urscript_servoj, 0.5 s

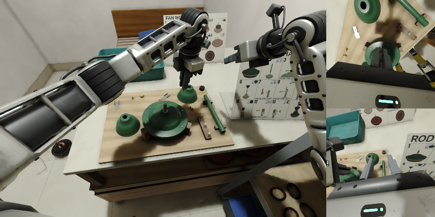R joints 47 26 -22 103 -141 87 10, 587 -168 271, 68 29 -68, 39 -92 0, 40. L joints 73 -4 -55 54 -126 108 -8, 536 -7 182, -1 2 -100, -82 -58 0, 9. Torso joints 461. Base. Head 8 49. Camera 117 12 512, 65 10 -75, 15 -99 0
servoj([0.8188, 0.4496, -0.3871, 1.7982, -2.4527, 1.5149, 0.1704]) # right
rq_move(163) # right
servoj([1.2776, -0.0723, -0.9660, 0.9404, -2.2027, 1.8767, -0.1313]) # left
rq_move(234) # left
set_torso([0.461])
set_base([0.000, 0.000, 0.0000])
set_head([0.1459, 0.8510])

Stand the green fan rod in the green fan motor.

servoj([0.5714, 0.4611, -0.4424, 1.8410, -2.5982, 1.3743, 0.2360]) # right
servoj([1.3015, -0.0451, -0.9897, 0.9511, -2.1567, 1.8771, -0.1021]) # left
rq_move(255) # left
set_head([0.1437, 0.8504])
